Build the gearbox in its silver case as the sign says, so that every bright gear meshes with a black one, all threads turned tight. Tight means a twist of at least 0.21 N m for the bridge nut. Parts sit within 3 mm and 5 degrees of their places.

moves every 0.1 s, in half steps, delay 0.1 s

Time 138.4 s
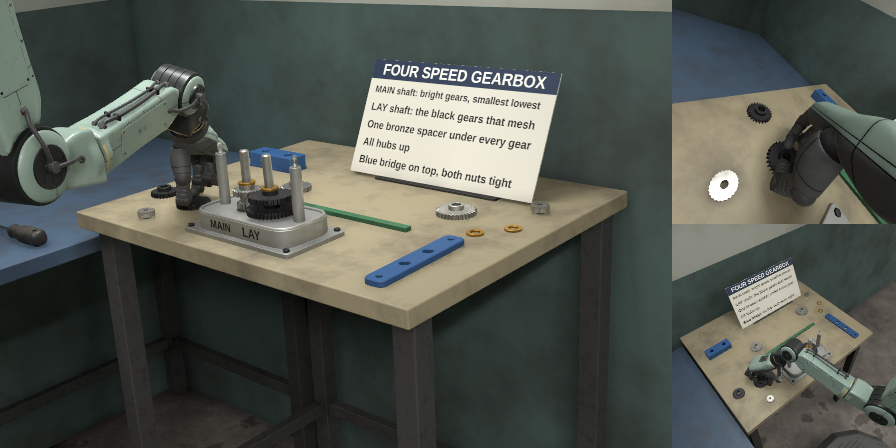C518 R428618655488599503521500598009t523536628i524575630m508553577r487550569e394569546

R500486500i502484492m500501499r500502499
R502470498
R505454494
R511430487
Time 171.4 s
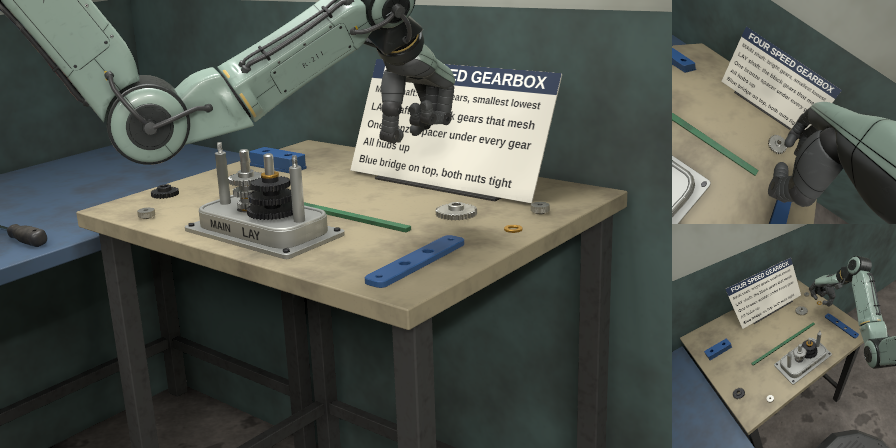C518 R524583598488599508563501578017t522531629i523581630m508552590r487548580e437556546

R588560489498526496500
R584562488500524496500
R580560488500524496500
R575558489498522496500
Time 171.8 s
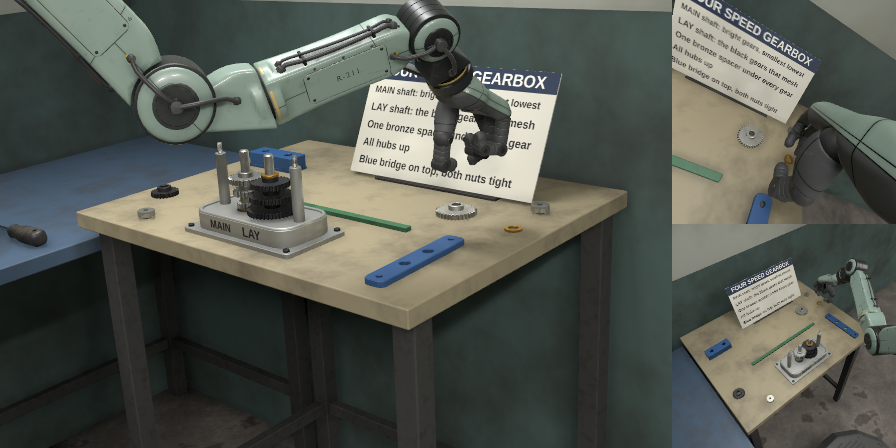C518 R544595596490599510576501565017t522531629i523581630m508552590r487548580e446551547

R559552494498516496500
R542546498498510496500
R530540501
R520534504
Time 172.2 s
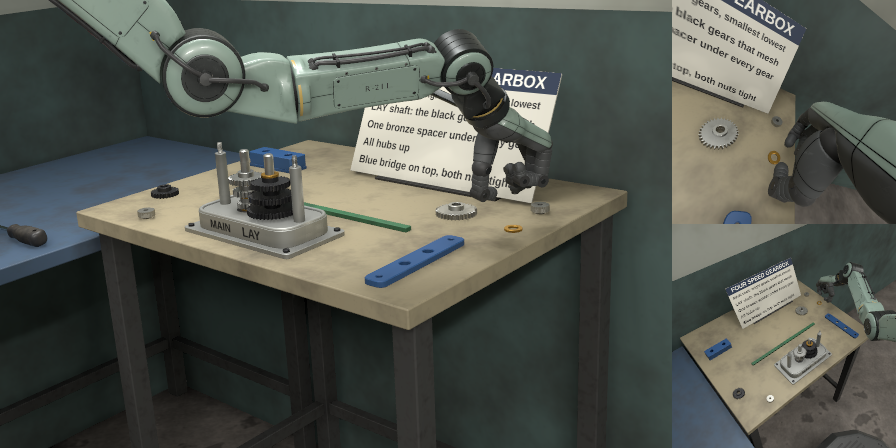C518 R557607594492599510584501555017t522531629i523581630m508552590r487548580e455543548

R510520503
R502508502
hold
hold
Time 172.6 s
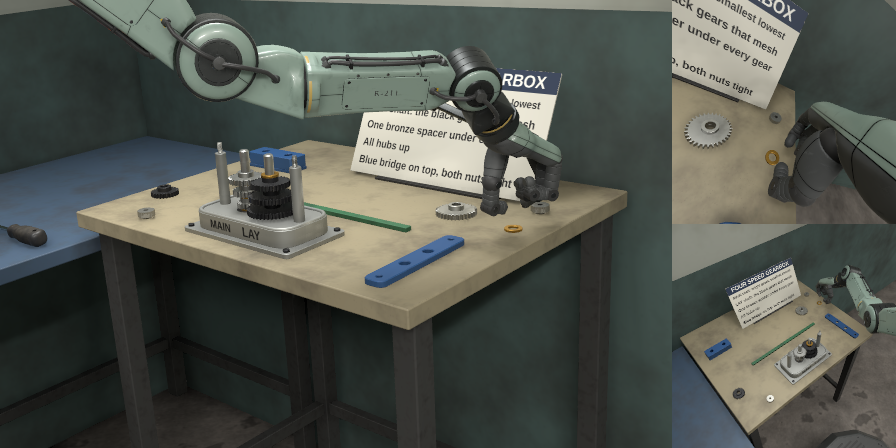C518 R560611594493599510584500554017t522531629i523581630m508552590r487548580e459539549

R501510510
R500524518
R500532518
R499536514
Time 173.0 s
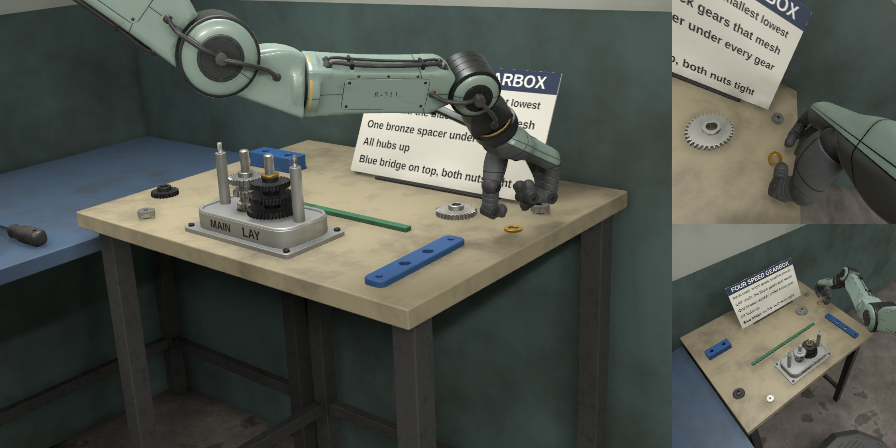C518 R560614596494599510584500554017t522531629i523581630m508552590r487548580e460538550

R499528508
R498518502
R500508500
hold
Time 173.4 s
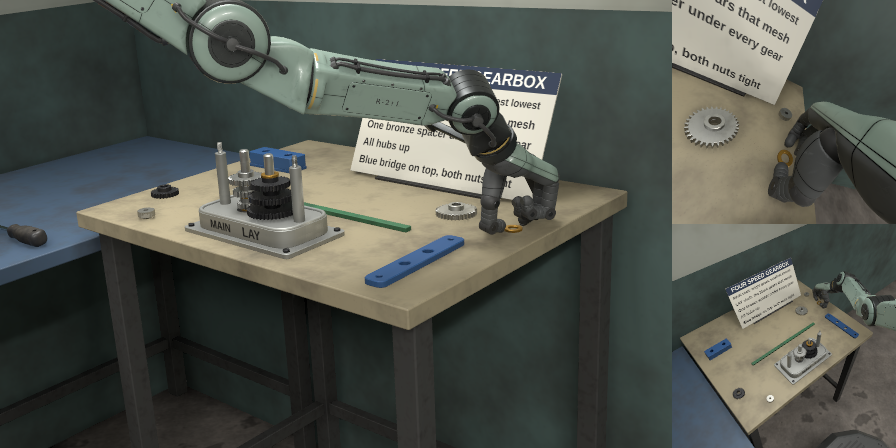C518 R560620598493599510584500554017t522531629i523581630m508552590r487548580e463534552

hold
Rt500502500i500498500
Rt500505500i501495500
hold
Ri501495500
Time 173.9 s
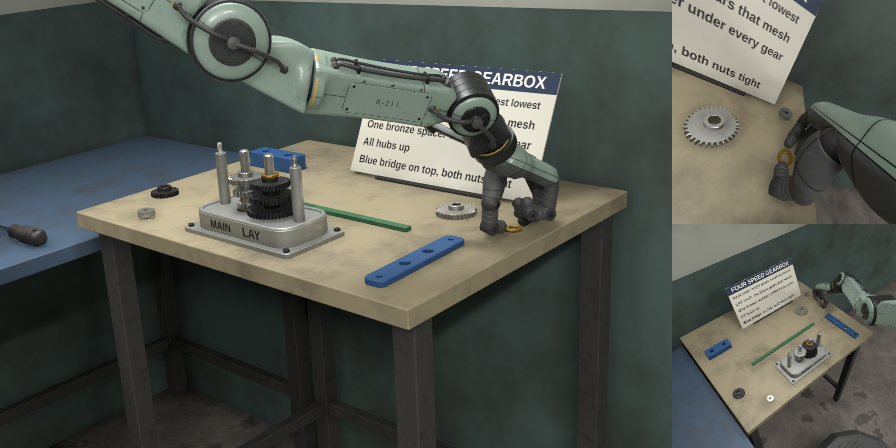C518 R560620598494599510584500554014t522533629i523579630m508552590r487548580e463534552

Rt500502500i500495500
Rt500498499i500499499
Rt500501498i500498498m500500498r500500498
Rt501503498i501497498m500499496r500500496
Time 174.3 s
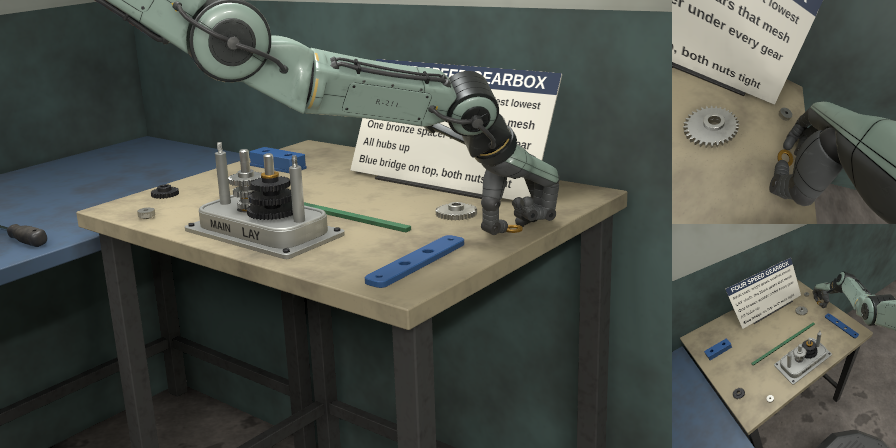C518 R560620598494599510584500554011t522534628i524575630m508552589r487548579e463534552

hold
Rt500504499i501495499m500500496r500500496
Rm500500496r500500497
Rm500500496r500500497
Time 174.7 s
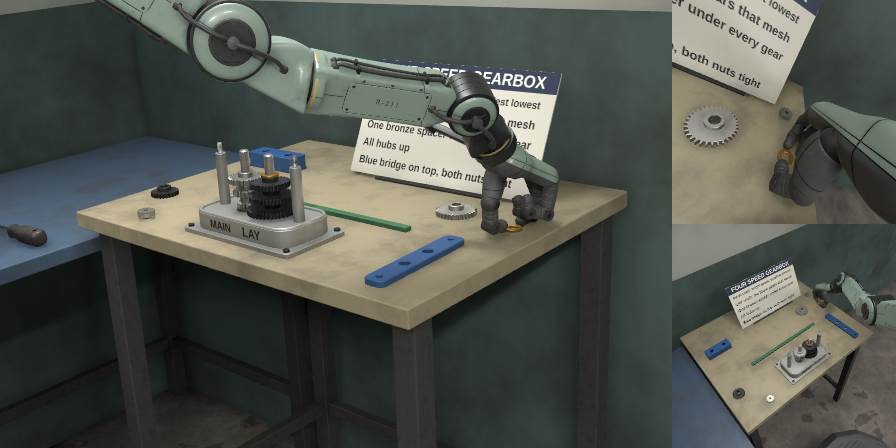C518 R560620598494599510584500554010t523535629i524576631m508552584r487548574e463534552

Rm500500496r500501497
hold
Rm500500496r500501497
R500498500
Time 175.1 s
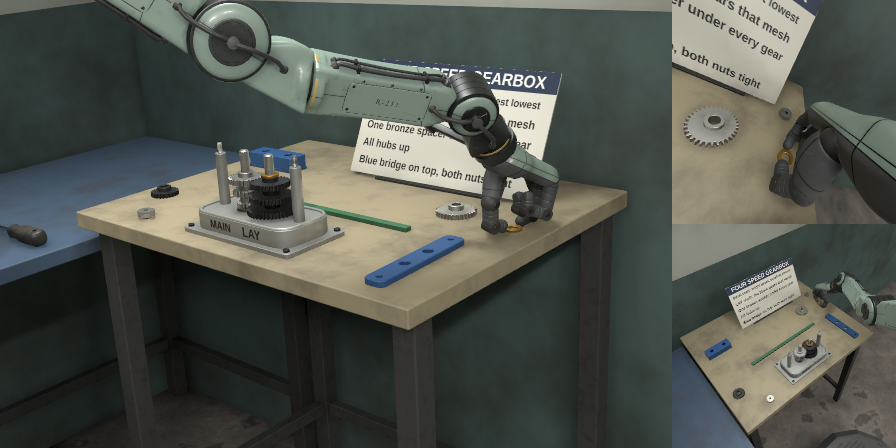C518 R560620598494599510584500554010t523535629i524576631m508552579r487550571e463534552

R500494500m500501497r500501497
R500488502
R496476502
R488466503m500501499r499501499
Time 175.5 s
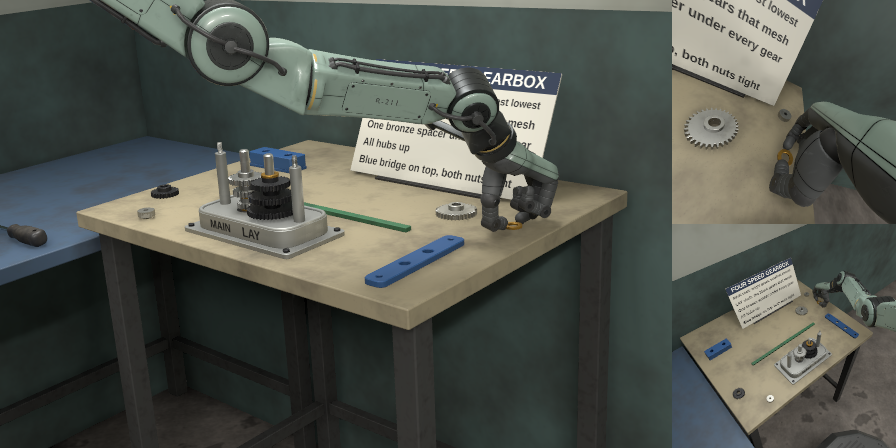C518 R560617598494599510584500554010t523535629i524576631m508553576r487550568e461537552

R471464505500496500500
R455466508502490500500
R447468507500488500500
R439468510500486502500
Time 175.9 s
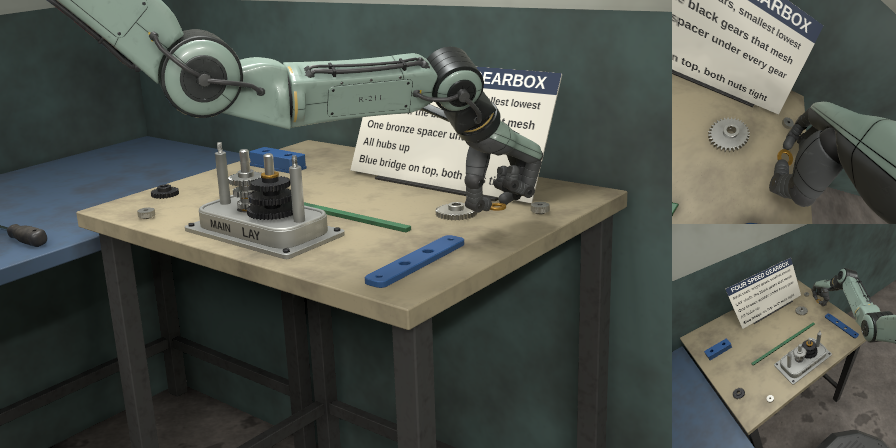C518 R553611599494599510581499558011t523535629i524576631m508554576r486551567e453544550

R428466513500482502500
R418462514500480502500
R410458517502480502500
R406456517502478504500
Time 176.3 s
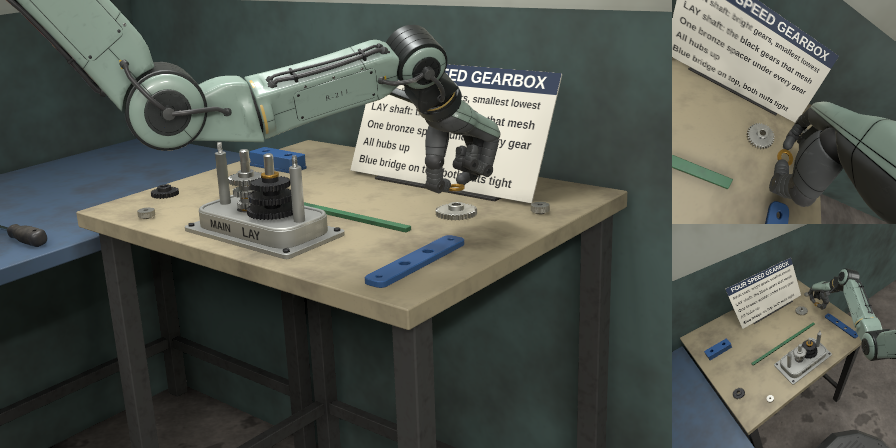C518 R536602602493599509573499568011t523535629i524576631m508554576r486551567e441554549

R406456517500478504500
R408456517500478504500
R406456517502478504500
R406456519502478504500
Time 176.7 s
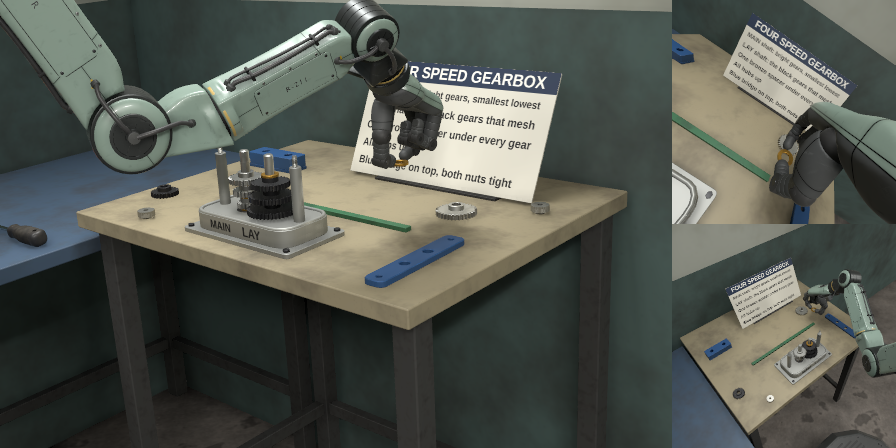C518 R515592606491599508562499579011t523535629i524576631m508554576r486551567e429560547

R406456519500478502500
R406456517500478502500
R406458517500478504500
R404464519500478504500
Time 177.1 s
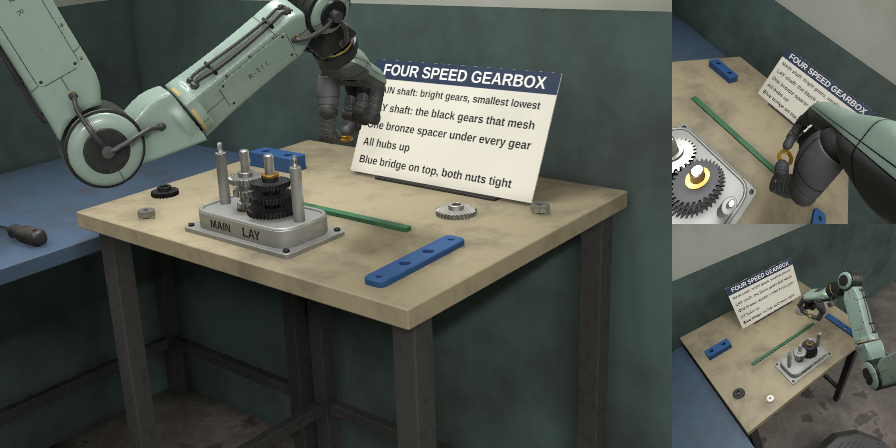C518 R492581610489599506547499588011t523535629i524576631m508554576r486551567e418565547

R400474520502476504500
R398486520502476504500
R398500520500478504500
R406510517500480502500
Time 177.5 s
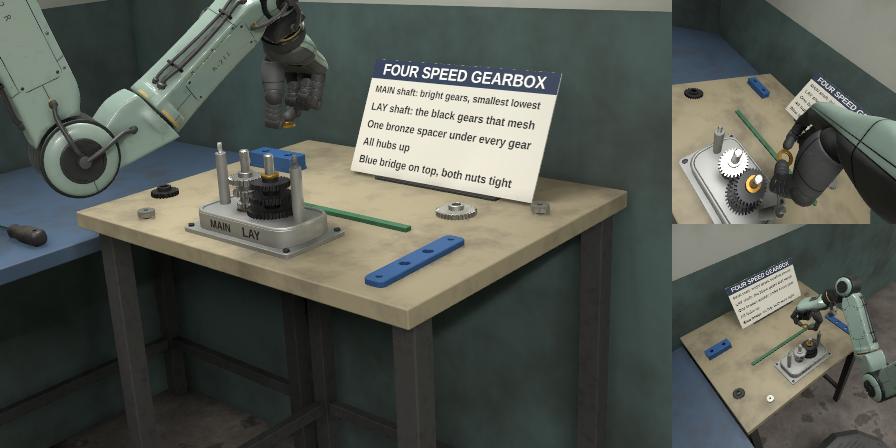C518 R472577614488599505533500594011t523535629i524576631m508554576r486551567e412567546

R422514514502484502500
R449522511502490504500
R478530504
R496526502500498502500
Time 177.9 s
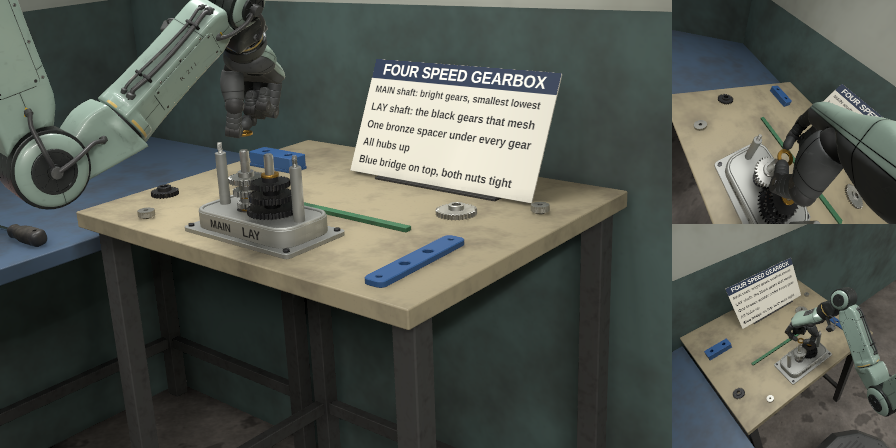C518 R457581616486599504524500597011t523535629i524576631m508554576r486551567e402569543

R500512500
hold
hold
hold
R500510502
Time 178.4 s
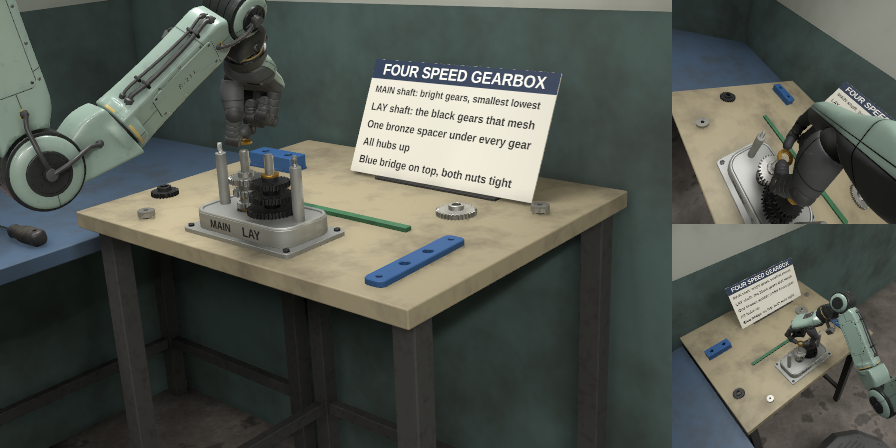C518 R457584616486599503523500597011t523535629i524576631m508554576r486551567e401569542

R500518502
R500520500
R500520500
R500526500
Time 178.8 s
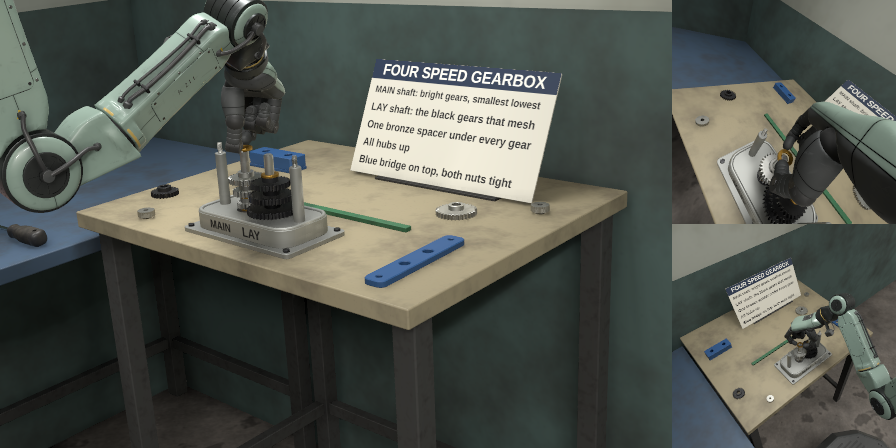C518 R457587617486599503523500597011t523535629i524576631m508554576r486551567e399569541

R500532500
R500530500
R500524498
R500512500
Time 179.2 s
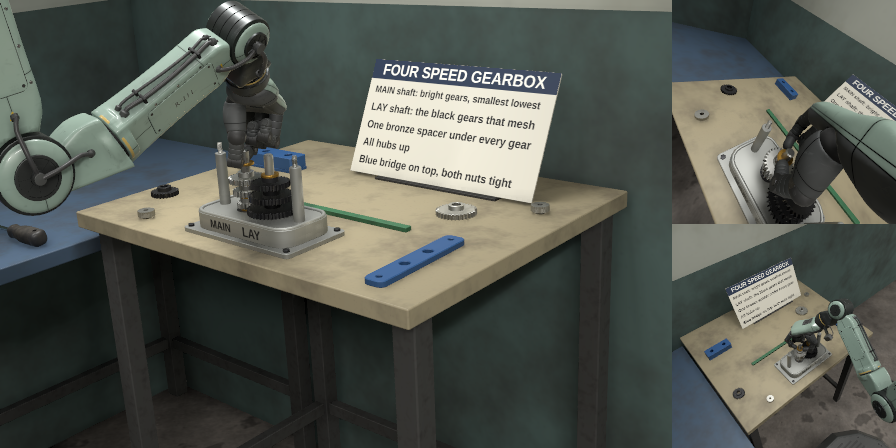C518 R457594617485599503523500597011t523535629i524576631m508554576r486551567e397570539

hold
R500500500
hold
Rt499502499i500496498
R500500500t500501500i500499500
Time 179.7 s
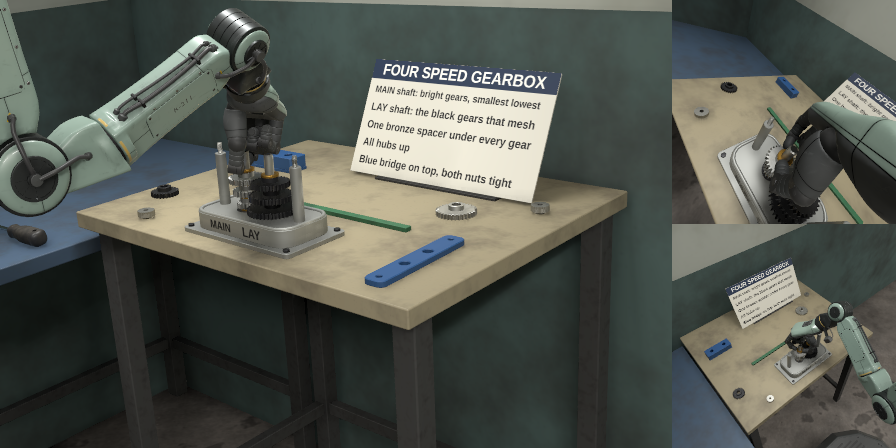C518 R457595617486599504523500597011t523535629i524576631m508554576r486551567e397570539

Rt500499500i500501500
hold
R500496500t500499500i500502500m500500501r500500501
R500480500t500496500i499505500m500499506r500498505
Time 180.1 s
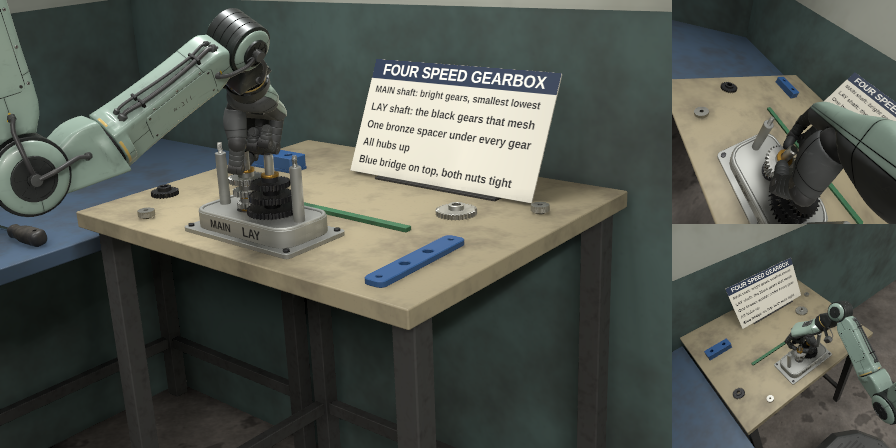C518 R457595617486599504523500597012t523534629i524577631m508554576r486551567e397570539

R498462502m500499507r501499506
R495444506t500498500m500500507r501499506
R486436515m500500507r500499507
R466448541500500500500m500500506
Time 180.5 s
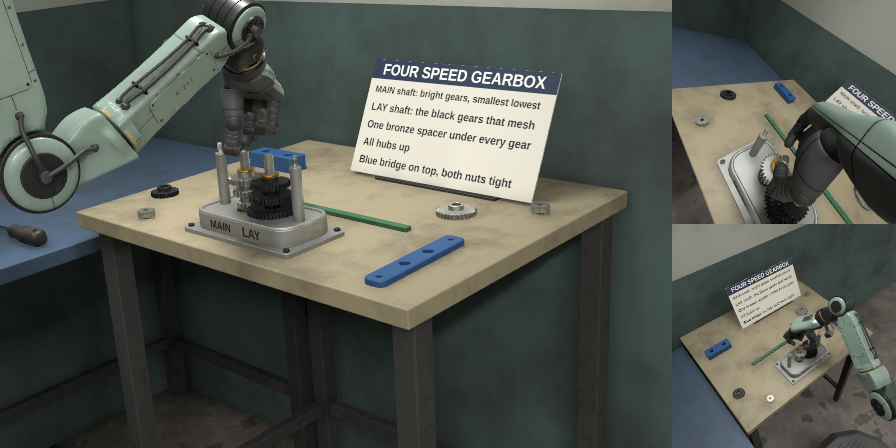C518 R456585617486599504523500597017t522531629i523581631m508553584r487550574e399569541

R443466565r500499504
R432482576500498500500m500500502
R432494580
R432510580500500498500
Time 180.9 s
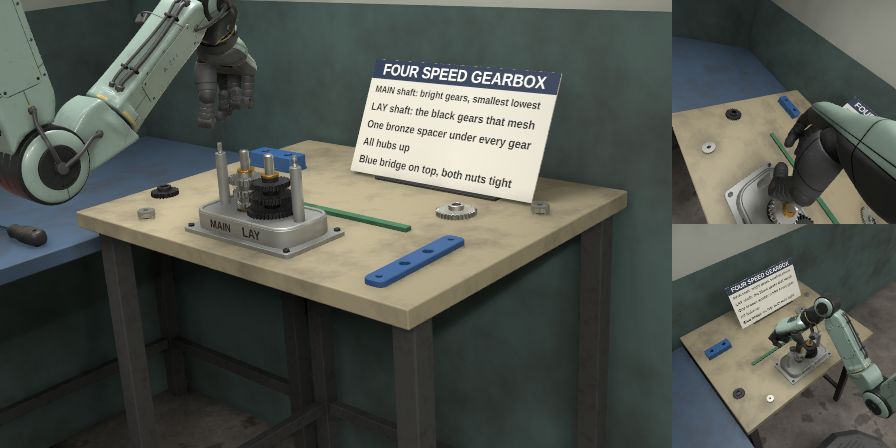C518 R444579632486599503522500597017t522531629i523581631m508553589r487548579e400569546

R432526578
R435542572502498500500
R439552568502498500500
R443560567
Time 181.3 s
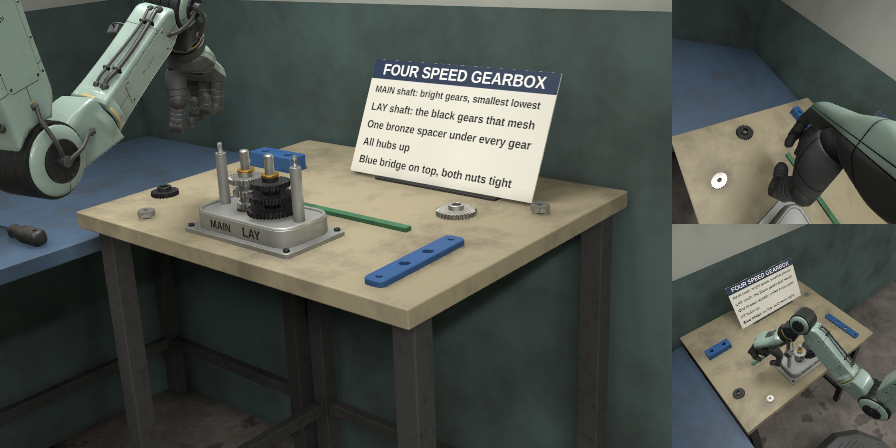C518 R429585649487599502522501598017t522531629i523581631m508553589r487548579e398568550

R443562567502500498500
R443560565
R448558561
R465554549
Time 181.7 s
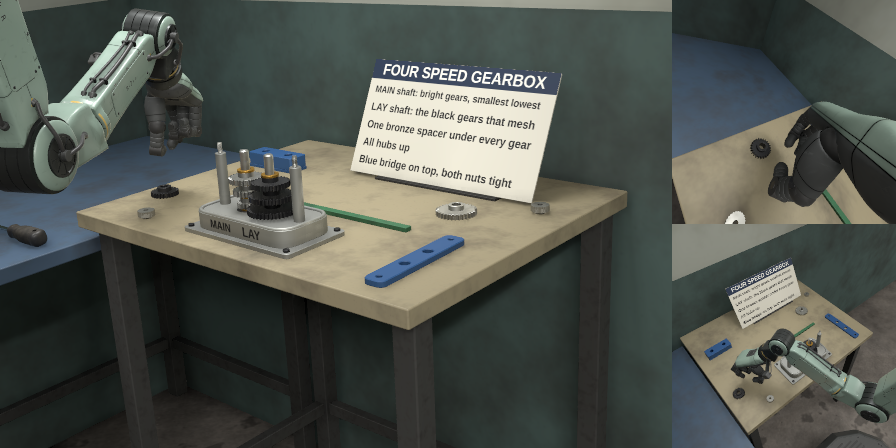C518 R417598664488599502522501598017t522531629i523581631m508553589r487548579e395568554

R484548537
R501540526502500500500
R508534517
R507520507
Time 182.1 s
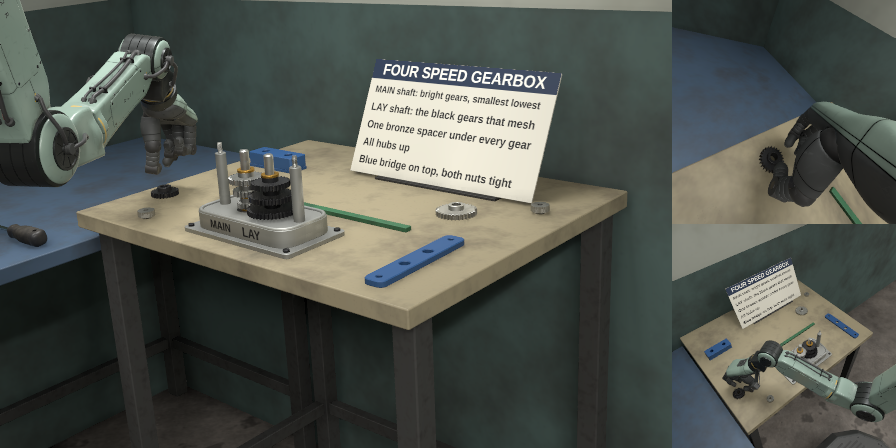C518 R414608671488599502521500598017t522531629i523581631m508553589r487548579e395567558

hold
hold
R493512505
R489524511
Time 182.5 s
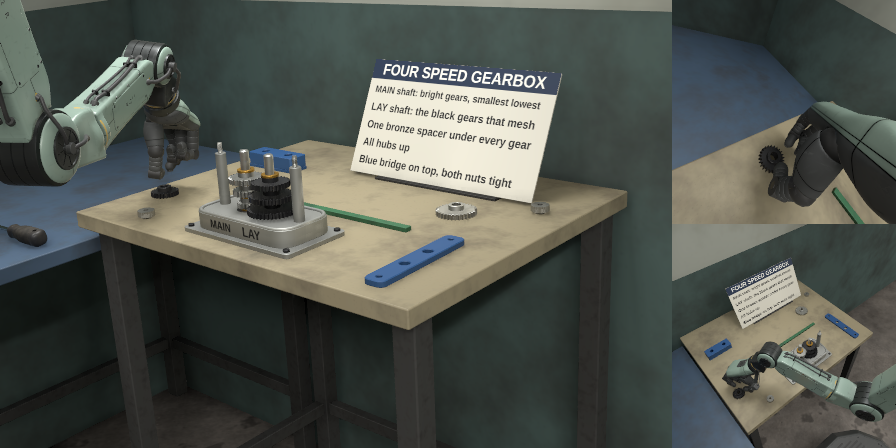C518 R414610672488599503522500598017t522531629i523581631m508553589r487548579e395567558

R489532511
R491534509
R494528503
R498518500
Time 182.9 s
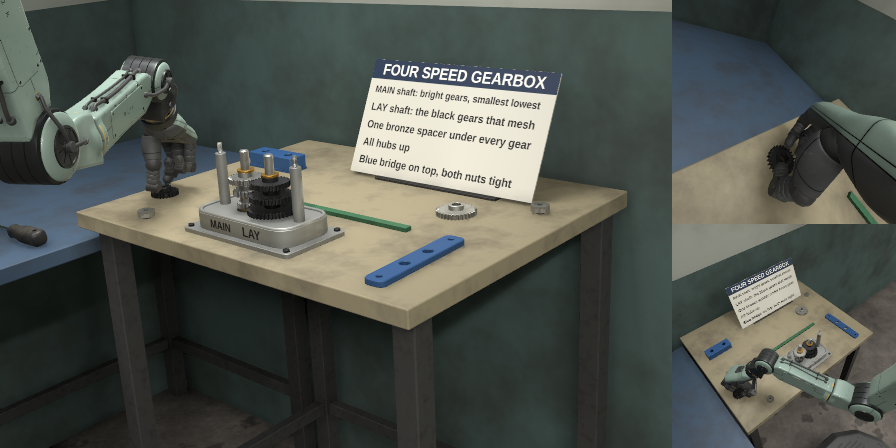C518 R412617674488599503522500598017t522531629i523581631m508553589r487548579e394567559

R500510498
Ri500501500
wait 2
Rt499503500i500497500
Rt500507500i501493500
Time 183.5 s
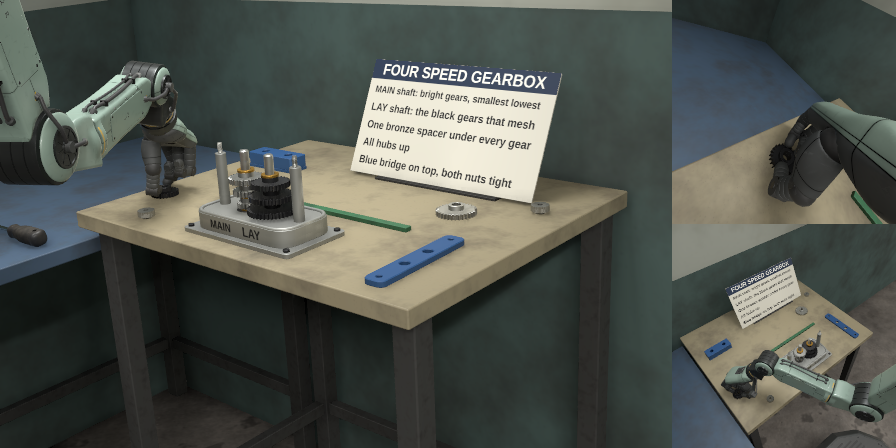C518 R412618674488599503522499598017t523531628i523581630m508553589r487548579e394567559

Rt500510500i501490500
Rt500501499i500498499
Rt501506497i501494497m500500497r500500497
Rt501512494i502489493m500500496r500500496
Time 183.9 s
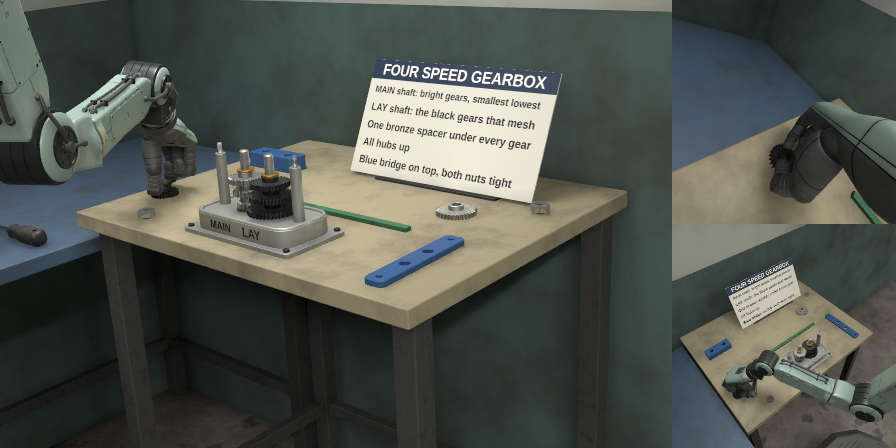C518 R412618674488599503522499598009t522536629i523576631m508553589r487548579e394567559

Rt501513495i502488494m500500496
Rt502515494i503486494m500500496r500500497
Rm500500496r500500497
Rm500500496r500500497
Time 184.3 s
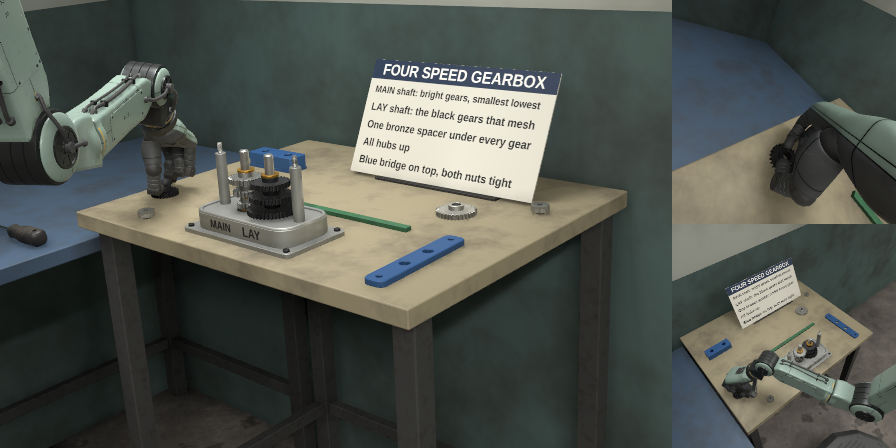C518 R412618674488599503522499598009t522537628i524576630m508553584r487548575e394567559

Rm500500496r500501497
hold
R500502500m500500497r500501497
R500496500
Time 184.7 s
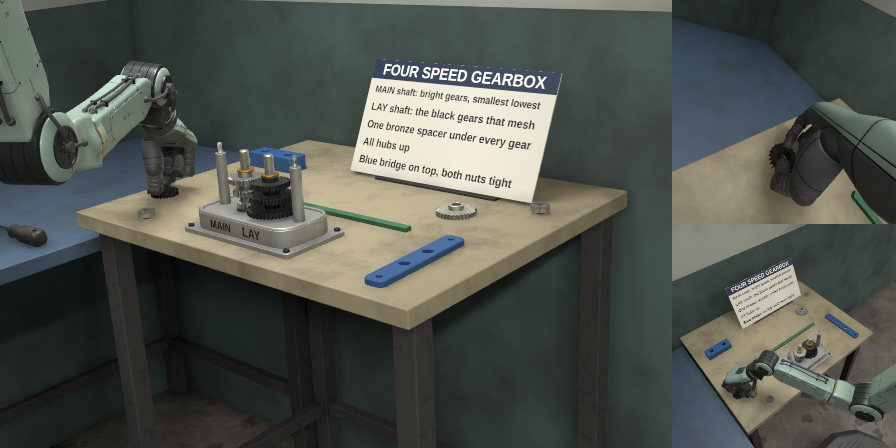C518 R412618674488599503522499598008t523537628i525576630m508553579r487549571e394567559

R500490498m500501497r500501498
R500478498
R502466498i501486493r500502498
R509450489
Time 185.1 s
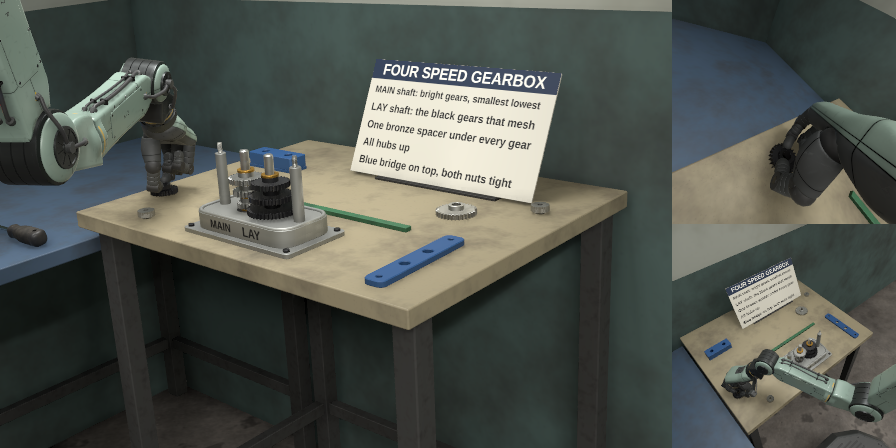C518 R412616674488599503522500598009t523537628i525576630m508554576r487550569e394567559

R522432476500502500500
R536430459
R550440441498502500500
R557448429498504500500
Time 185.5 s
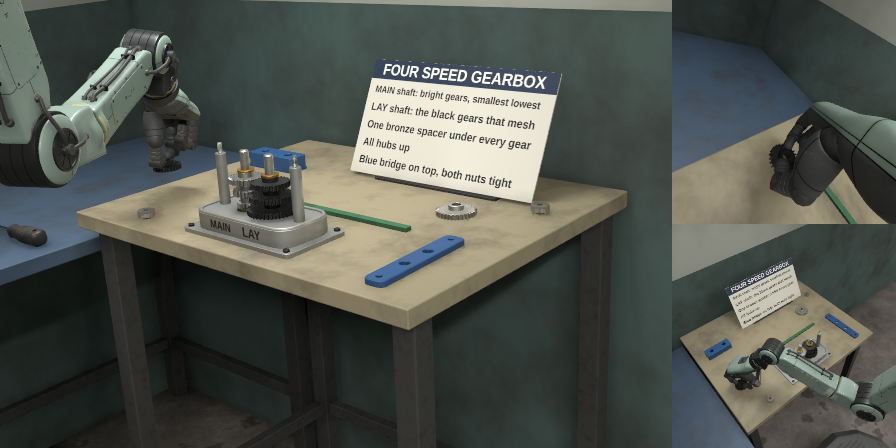C518 R418601667489599503523499597009t523537628i524576630m508554576r487552567e395568555

R559450430500504500500
R559452430498504500500
R561452430
R561452428498502500500
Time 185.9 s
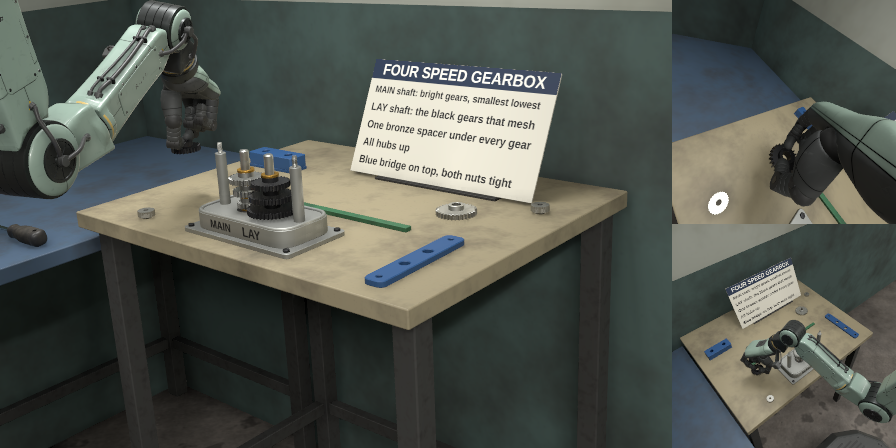C518 R429592653489599504526499597009t523537628i524576630m508554576r487552567e396569550

R561450428498504500500
R561452428498504500500
R561454428498504500500
R562462426
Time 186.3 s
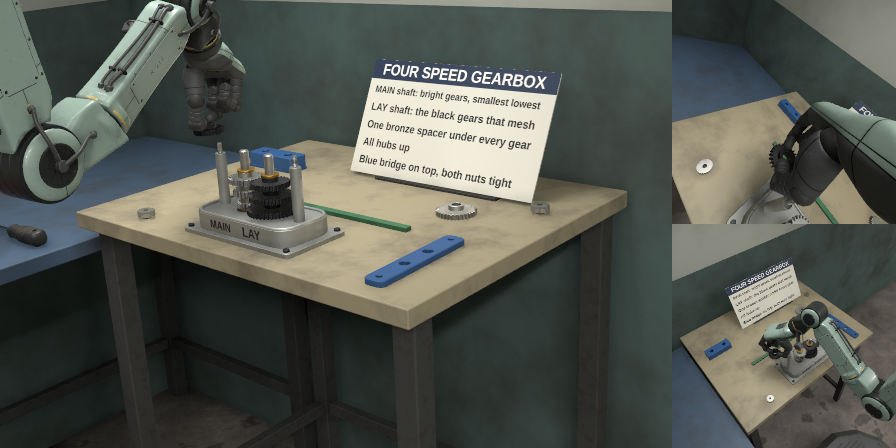C518 R442581638489599504528499596009t523537628i524576630m508554576r487552567e398569547

R564474424498504500500
R568488422
R568502420498502500500
R562512426498504500500
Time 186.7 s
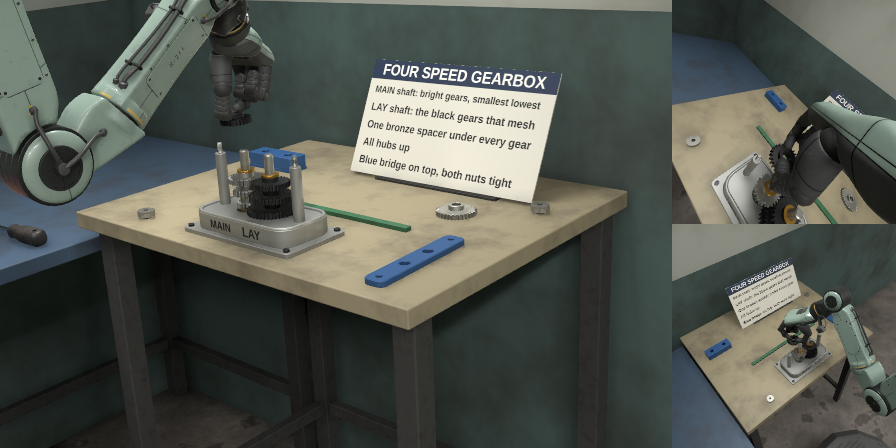C518 R458575619490599505531499595009t523537628i524576630m508554576r487552567e403569544

R548518440
R532524461
R514530483
R504524496
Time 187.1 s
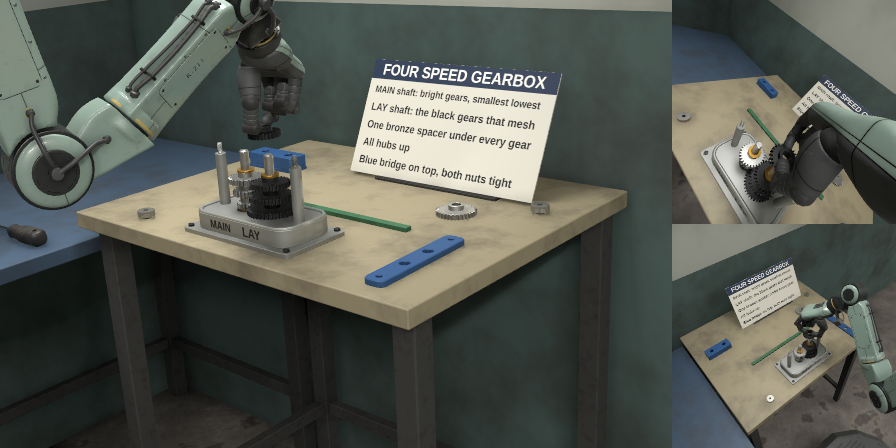C518 R467579608489599505532499595009t523537628i524576630m508554576r487552567e404569541

R500510500
hold
hold
R500500500
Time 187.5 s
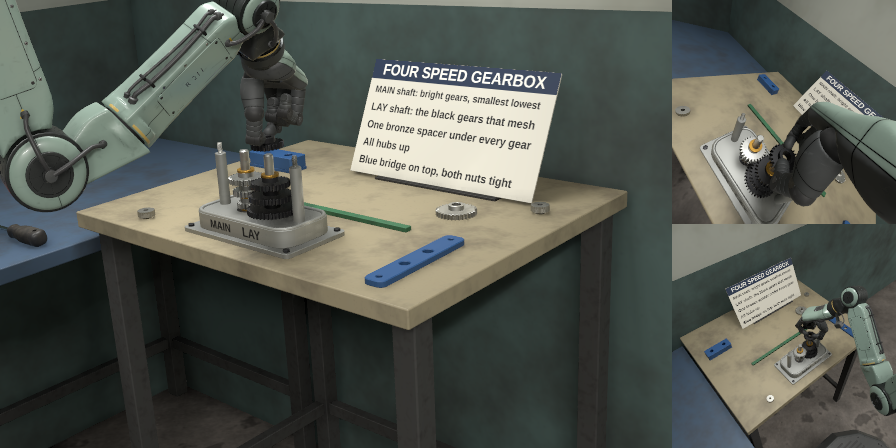C518 R467582607490599504532500595009t523537628i524576630m508554576r487552567e402569541

R500504500
R500508498
R500510498
R500512500
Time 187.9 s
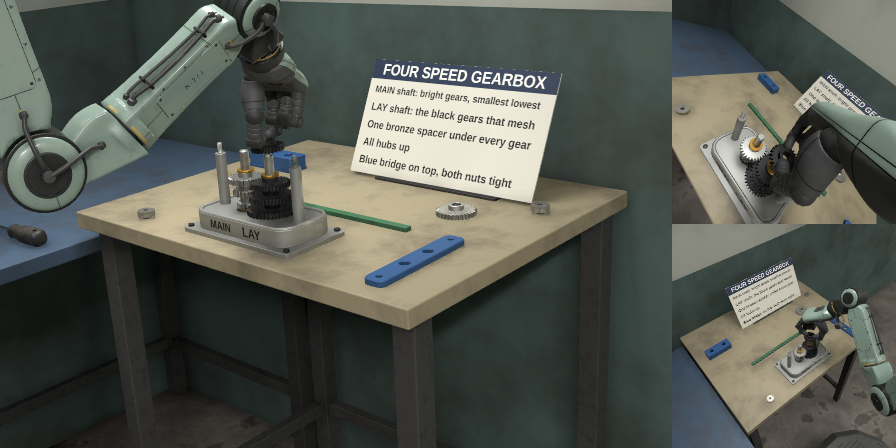C518 R467584607490599504532500595009t523537628i524576630m508554576r487552567e402569540

R500512500
R500510500
R500510500
R500510500
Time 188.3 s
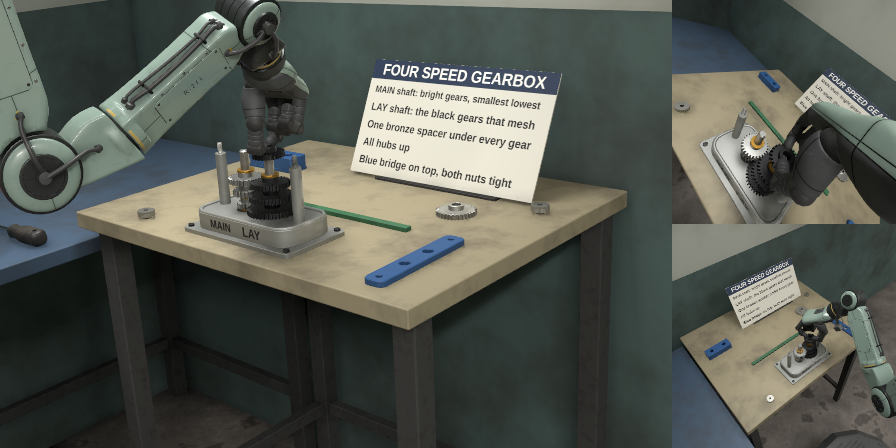C518 R467586607490599504532500595009t523537628i524576630m508554576r487552567e401569540

R500510500
R500510500500498500500
R500510500
R500510500500498500500
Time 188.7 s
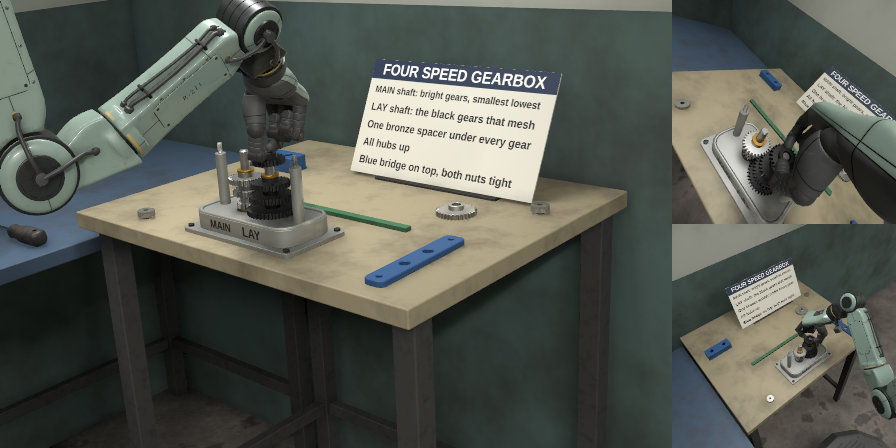C518 R467589607489599504531500595009t523537628i524576630m508554576r487552567e400569539

R500510500
R500510500
R500510500
R500508500
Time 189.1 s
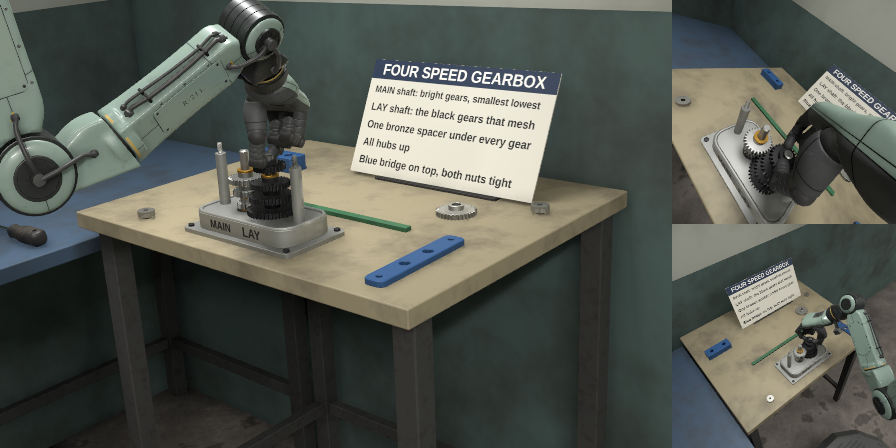C518 R467591607489599504531500595009t523537628i524576630m508554576r487552567e399570539

hold
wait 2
R500500500t500509496i502492496
Rt500501500i500499500
Rt500499500i500501500
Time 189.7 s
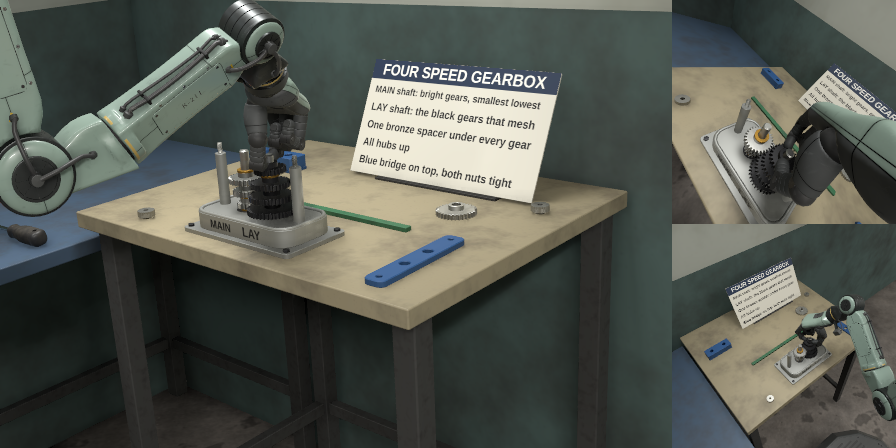C518 R468592607489599504531500595009t523537628i524576630m508554576r487552567e399570539

R500496500
R500482500t500499500i500501500
R502464500t500498500i500502500
R520450502t500495500i499505500m500499506r500498505
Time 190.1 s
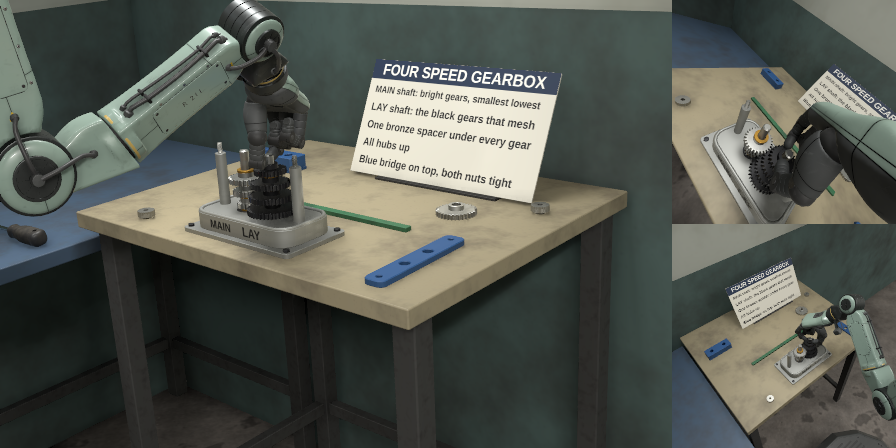C518 R467590607489599504531500595010t523536628i524577630m508554576r487552567e399570539

R546446505500502500500m500499507r500496508
R573460509500506500500m500500507r500498509
R595478513500510502500m500500507r500499507
R605490514500510502500t499500500m500500506
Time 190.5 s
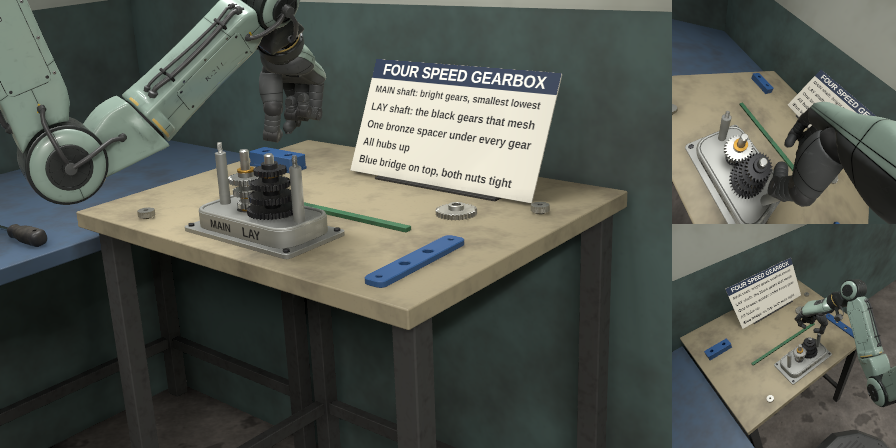C518 R480580608490599504534500594017t523531628i523581630m508553583r487549576e415566545

R605498512500510500500m500500505r500500502
R603514512500510498500r500500501
R601528512500510498500r500500501
R597542512500512498500
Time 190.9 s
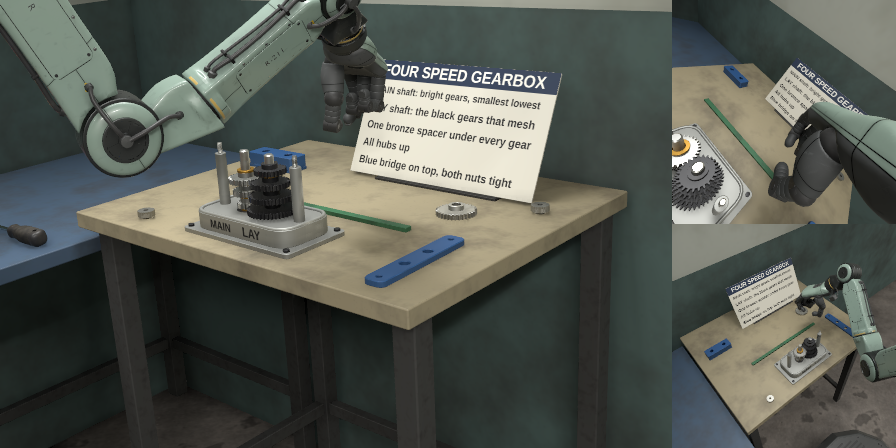C518 R503581611488599505541500591017t522531628i523582630m508553589r487548579e431559550

R591552511500512496500
R585558511500510496500
R583558510500510496500
R577554510502510496500
